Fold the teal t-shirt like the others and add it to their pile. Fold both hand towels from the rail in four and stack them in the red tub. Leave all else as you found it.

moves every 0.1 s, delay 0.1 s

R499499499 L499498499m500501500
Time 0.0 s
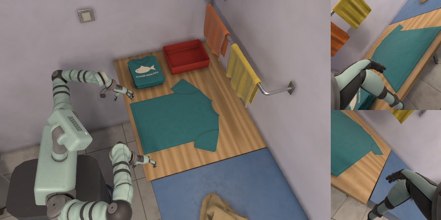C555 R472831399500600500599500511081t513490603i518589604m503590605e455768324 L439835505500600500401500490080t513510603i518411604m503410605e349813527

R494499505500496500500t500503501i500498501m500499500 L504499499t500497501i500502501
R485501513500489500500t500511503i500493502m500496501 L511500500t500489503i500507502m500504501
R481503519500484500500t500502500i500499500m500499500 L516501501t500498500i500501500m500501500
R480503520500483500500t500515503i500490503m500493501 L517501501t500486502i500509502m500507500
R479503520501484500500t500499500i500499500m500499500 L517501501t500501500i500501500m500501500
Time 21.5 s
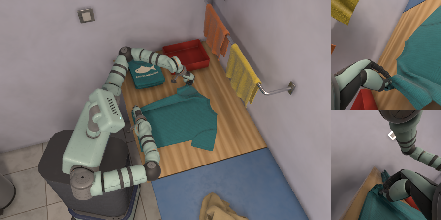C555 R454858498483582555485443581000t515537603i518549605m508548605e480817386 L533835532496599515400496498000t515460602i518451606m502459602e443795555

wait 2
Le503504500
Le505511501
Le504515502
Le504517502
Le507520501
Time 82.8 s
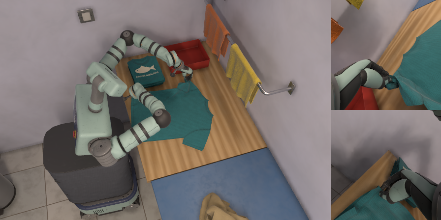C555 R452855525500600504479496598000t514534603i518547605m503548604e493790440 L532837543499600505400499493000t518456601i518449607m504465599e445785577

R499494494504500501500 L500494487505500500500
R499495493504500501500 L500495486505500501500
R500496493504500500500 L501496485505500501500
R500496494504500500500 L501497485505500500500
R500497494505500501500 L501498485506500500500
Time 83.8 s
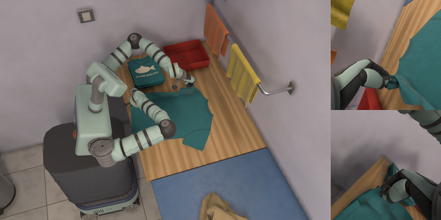C555 R452851520497597522479477595000t514534603i518547605m503548604e499796429 L533835529497596527400499493000t518456601i518449607m504465600e456780565

R500498492506500500500 L501499484507500501500
R500499492506500501500 L501499484507500501500
R499499493506500501500 L502499484507500500500
R500499493506500501500 L502500485507500501500
R500500493506500501500 L501502486508500501500
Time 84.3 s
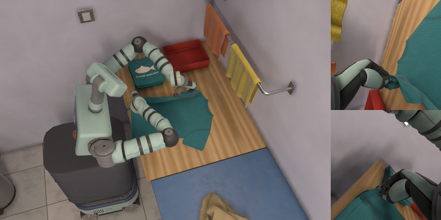C555 R453851516496594533480466592000t514535603i518547605m503547604e502805422 L535836521495592540400498492000t518456601i518449607m504465599e463778555

R500501493506500501500 L501504486508500501500
R500501493506500501500 L501505486508500501500
R500501494506500500500 L500506486508500501500
R499502494506500500500 L500508486508500501500
R499503494506500501500e499526485 L501509487508500501500
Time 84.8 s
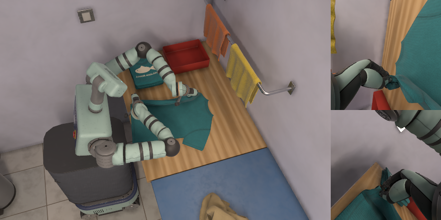C555 R453852513495590544480456587000t514535603i518547605m503547604e503815414 L536839514493584553400497492000t518456601i518449607m504465600e469779544

R500503494506499501500e496532484 L501508488508500501500
R500503495505499501500e494535484 L500508489507500501500
R500503495505500501500e492535484 L500508489507500500500
R499503495505501500500e491531485 L500509490507500500500
R499503495504500500500e491527487 L500509490506500501500
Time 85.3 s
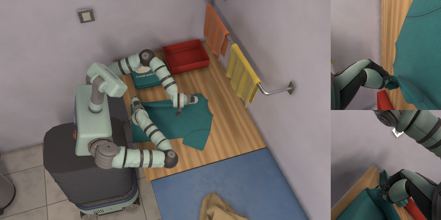C555 R454854511493584553480446582000t514535603i518547605m503547604e501832406 L536844508492576565400497491000t518456601i518449607m504465599e474781533

R499503495504500501500e490524487 L500509491506500501500
R500504495504501501500e490523487 L500510492506500501500
R500504496504500500500e489521488 L500510492506500500500
R499505496504500500500e489519489 L500511492506500500500
R499505496504500500500e490516489 L500511493506500501500
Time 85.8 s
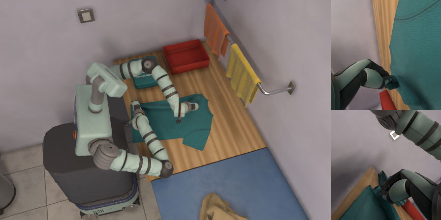C555 R454856508492580560481440578000t514535603i518547605m503547604e495846400 L537850503490567573401496490000t518456601i518449607m504465599e477786523

R499504497504500500500e491514490 L499511493505500501500
R499502499e494508494 L499506496
R499499500500500500500 L499497501499500500500
hold
hold
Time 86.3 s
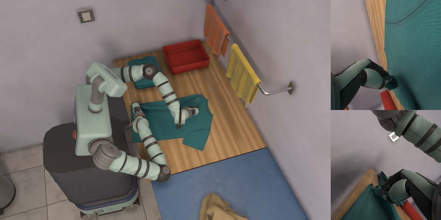C555 R454858507493577563481437575000t514535603i518547605m503547604e492850397 L537854501489563577401495490000t518456601i518449607m504465599e478790518

hold
hold
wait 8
L500499496
L501500493501500500500
L502501492
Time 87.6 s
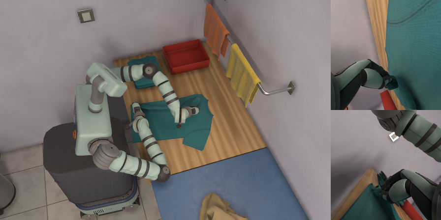C555 R454858507493577563481437575000t514535603i518547605m503547604e492850397 L538854500489563577401495490000t518456601i518449607m504465599e478790518

L502501492
L502501491
L502500492501501500500
L502500492
L502501492
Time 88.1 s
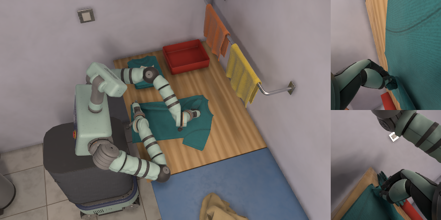C555 R454858507493577563481437575000t514535603i518547605m503547604e492850397 L539855496490562578401495491000t518456601i518449607m504465599e478793513

L502501492
L502501492
L501500495501500499500
hold
hold
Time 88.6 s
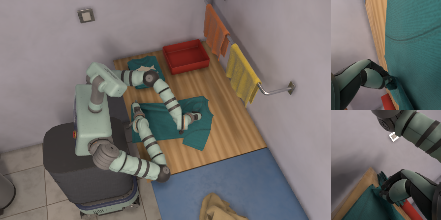C555 R454858507493577563481437575000t514535603i518547605m503547604e492850397 L541856493490561578401496490000t518456601i518449607m504465599e479796509

L499498500
hold
hold
L499498500
hold
hold
L499499500
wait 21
Li498531483
R499498499499500500500 Lt500476484i498529486m500501500
Rt500505498i499495498m501499500 Lt497495496i499515494m500493503
R499497499499500500500t499498501i499500500m500502501 Lt495509502i500506498m499489505
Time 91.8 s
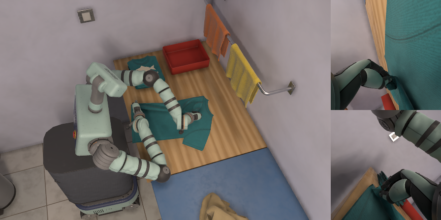C555 R454858507493578563481437576000t514535603i518547605m503547604e492850397 L541856493490561579401496491000t518456601i518449607m504465600e479796509

Rt499494502i499504501m500504502 Lt494518503i500498498m499482505
R499498500498500500500t499492502i500506501m500505501 Lt493514503i500503498m498487505
Rt500492501 Lt494517502i500496499m498484503
R499498499499499500500t500496500i500503500 Lt498506501i500498501m500495501
R499498499499499500500t500496500i500503500m500503500 Lt501507500i500492501m501494500
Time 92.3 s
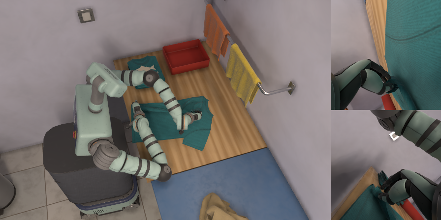C555 R454857507493579561482439577011t512528604i518552606m503552605e493848397 L541856493490561579401496490011t512473605i518450605m503448606e479796509

R499498499499500500500 L499498500
R500498498497500500500 L500498497498500500500
R500498496496500499500 L501497494497500500500
R500497495496500499500 L501496494497500499500
R500495495495500499500 L500495495496500499500
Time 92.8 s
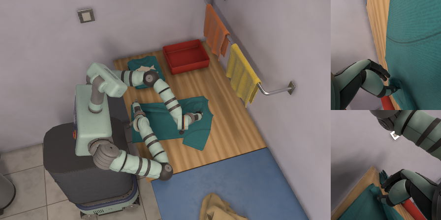C555 R455857505492582557481442579018t512524604i518554606m503554605e495844397 L541856492490563577401496491024t513479605i518443606m504442606e479796508

R500495495495500499500 L500494495496500499500
R500495496496500499500 L500494495496500499500
R500494497496500499500 L500494495497500500500
R500493497495500500500 L500493496497500500500
R500492497494500500500 L500492497494500499500
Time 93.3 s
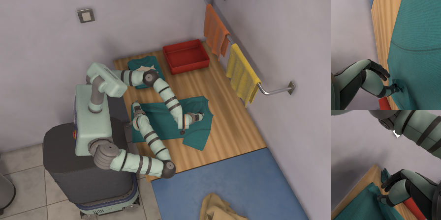C555 R455855502494586550480449584018t512524604i518554606m503555605e499837397 L542854488491568573401496491024t513479604i518443606m504442606e478795508

R500492498493500499500 L499491498492500499500
R500491499491500498500 L498490498490500498500
R501489499490500498500e508464510 L498488498488500498500
R501487500490500499500e508456510 L498486499488500498500
R502486500490500499500e505452510 L497484499488500498500
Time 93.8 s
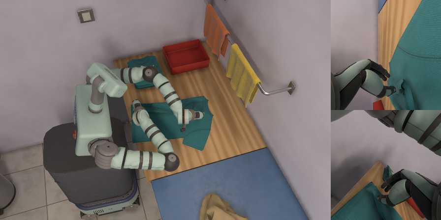C555 R456851500495593537479463591018t512524604i518554606m503555605e503823402 L542850486492579561400497491024t513479604i518443606m504442606e478790514

R502485500490500498500e502452509 L496483499487500499500
R502483500490500498500e499458509 L496482499487500499500
R502482501490500499500e498467508 L496481499488500498500
R503483501491500499500e496471508 L496482499489500498500
R501489501495500499500e497483505 L497488500493500499500
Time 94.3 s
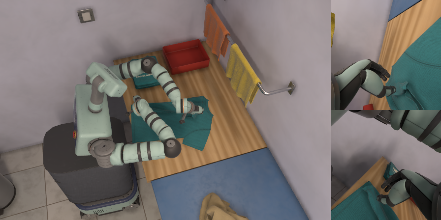C555 R458843500497598519479481596018t512524604i518554606m503555605e504799407 L541841485495591540400498492024t513479604i518443606m504442606e476784524

Re499497501 L498495500
hold
hold
R499499499
hold
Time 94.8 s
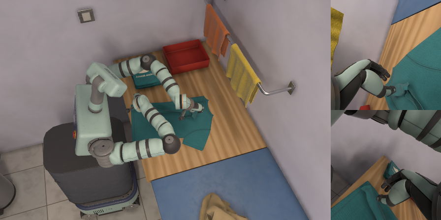C555 R459840500498599514479486597018t512524604i518554606m503555605e503794409 L541839484496594535400499492024t513479604i518443606m504442606e475783527

hold
L498498501
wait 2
L499499500
hold
R505497495499502500500 L495496509498503500500t500499500
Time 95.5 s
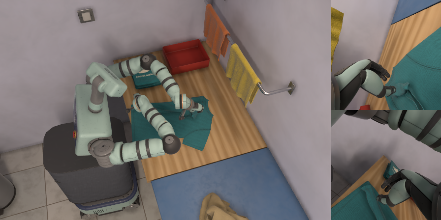C555 R459840500498599514479486597018t512524604i518554606m503555605e503794409 L541839485496594535400499492024t513479604i518443606m504442606e475783527

R517495485497506500500 L488491525494507501500
R525494479496509500500 L483488535492510501500i500501500m500501500
R527494477496511500500 L481488536492511501500t500499500
R527494476497511500500 L481489531492511501500t500499500
R528494475497510500500 L481491527492511502500m500501500
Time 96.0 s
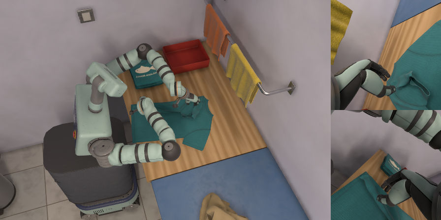C555 R469838491499600510491490599018t512524604i518554606m503555605e502791397 L535835497499597525400498506023t513479605i518443606m504443606e468781548

R528494474496510500500 L481492523492511502500t500498500i500501500m500501500
R527495474496511500500 L482492519491511501500
R527496474496511500500 L482494514491511501500i500503499m500501499
R527496473496510500500 L482496509492511502500i500501500m500501500
R527497472497511500500t500499500i500501500m500501500 L484497504493511502500i500501500m500501500
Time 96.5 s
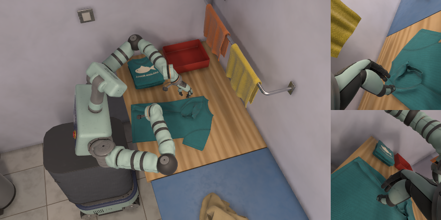C555 R485836477500600504511496599018t512524604i518554606m503555605e498788380 L525831509502600509404499528020t513477604i518445606m504444605e455785569

R528498471497512500500 L485497500494511501500
R528498470498512500500 L483499494496512501500
R528498469499513499500 L482501488499512501500
R528499467499514499500 L481501484500512500500
R528499466500515500500 L479502479500512501500
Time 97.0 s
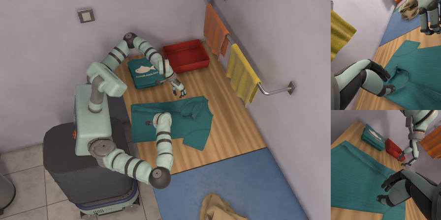C555 R501836460500600500534500594020t512523604i518555606m503555605e490788364 L516831507501600501413500548019t513477605i518445606m504445605e449788575

R528499466500515500500 L478503476500512501500
R528499466499514499500 L478503474500513500500e507501495
R528498467499514499500 L477504472499513500500e508501494
R527498468500514500500 L477504471499512500500
R525498470500515500500 L478503471500512500500
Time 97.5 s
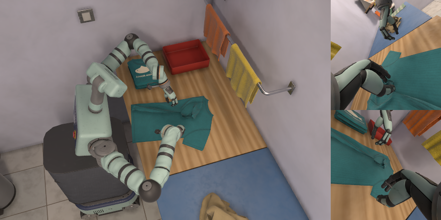C555 R517836441500600500558500581020t512523604i518555606m503555605e480788352 L505834494501600500427500568019t513477605i518445606m504445605e451789574

R523499473499515499500 L479504471500512501500
R522499476499513499500 L480504470500512501500
R522500478500510500500 L481503470500511500500
R522501479500509500500 L482503468499510500500
R521501480500508499500 L482504464499510500500
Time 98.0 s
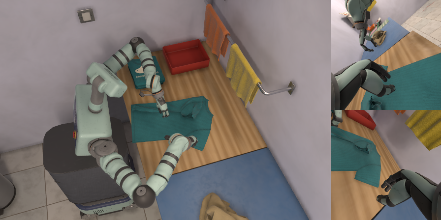C555 R530836426499600500577500564020t512523604i518555606m503555605e475789347 L493836477501600501444500583019t513477605i518445606m504445605e459789567

R521503480500508499500 L482504462500510500500t500499500m500501500
R520504481499508500500 L483504461500510500500
R519504482499508500500 L484504461499511500500
R517505484500508499500e502499502 L484504462499511500500
R515505487500508499500e504501503 L486503465500510500500
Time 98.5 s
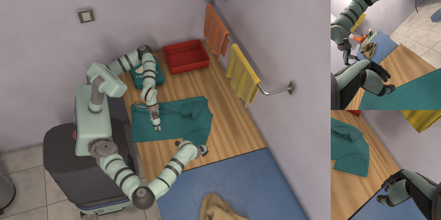C555 R542839415499600500586501551020t512523604i518555606m503555605e474790346 L484839456500600500461500592017t513476605i518445606m504446605e470791551

R513504488500508499500e505504503 L487503468500510500500
R511504490499508500500 L488504472499509500500
R508503492499507500500 L490503477499508500500
R506503494500505499500 L491503481499506500500
R505502494500503499500 L492503483499504499500
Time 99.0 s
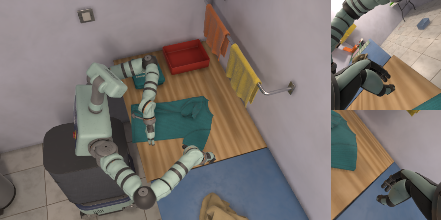C555 R550842408499600500592501538020t512523604i518555606m503555605e475791347 L478842439500600501478499598017t513476605i518445606m504446605e477794535

R505502494500503500500 L492503484
R505502495500503500500 L492503484500502500500
R504502495 L493503485500503500500
R503502496500502500500 L494503487
R503502497500503500500 L495502488499502500500
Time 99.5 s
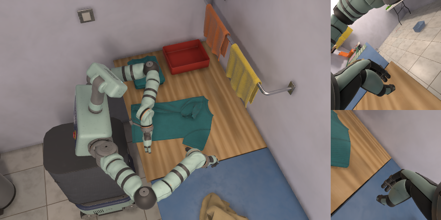C555 R553844404500600500594500533020t512523604i518555606m503555605e476792347 L474844429500600500484500599017t513476605i518445606m504446605e479795525

R502502497499503499500 L495502490499503500500
R501502498 L496502492500503500500
R500502499500502500500 L497502494500502500500
R500501500500502500500 L497502497
L498500500500501500500
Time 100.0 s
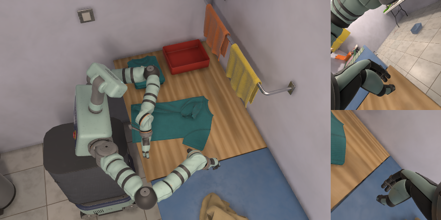C555 R555847402500600500596500529020t512523604i518555606m503555605e477793347 L472846424500600500489500599017t513476605i518445606m504446605e479797519

hold
hold
hold
L499499500
R498498501
R498498502
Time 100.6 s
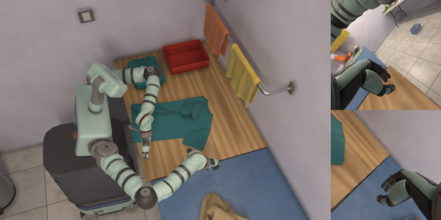C555 R555847402500600500596500528020t512523604i518555606m503555605e477793347 L472847423500600500490500599017t513476605i518445606m504446605e479798519

hold
hold
hold
B499504502
B496516506
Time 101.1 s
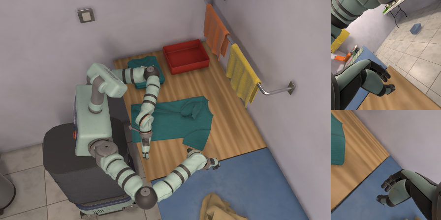C555 R555847403500600500596500528020t512523604i518555606m503555605e477793347 L472847423500600500490500599017t513476605i518445606m504446605e479798519

B493530512
B490542517
R496495507 L496497506499500499500 B489547519
L497498502 B489546519
B491537515
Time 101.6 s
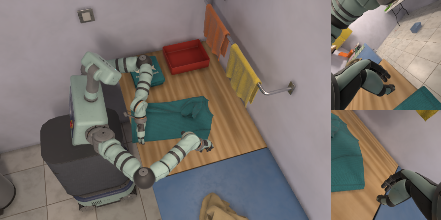C555 R548846432500600499594500533020t512523604i518555606m503555605e474793368 L464847448501600499484501599017t513476605i518445606m504446605e468797540

B495522509
hold
hold
hold
hold
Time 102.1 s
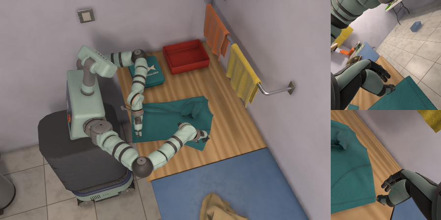C555 R546848441500600500594500535020t512523604i518555606m503555605e472793380 L462847455500600500482500598017t513476605i518445606m504446605e461798551

hold
hold
hold
hold
R499505500 L499505500
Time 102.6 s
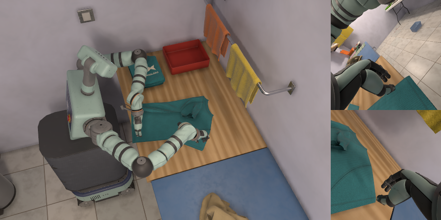C555 R545847442500600500593500536020t512523604i518555606m503555605e472793380 L461847456500600500482500598017t513476605i518445606m504446605e461797552

R499510500 L499511501
R499512500 L499513501
R499512500 L499512500
R499511500 L498512500
R498510500 L498510500
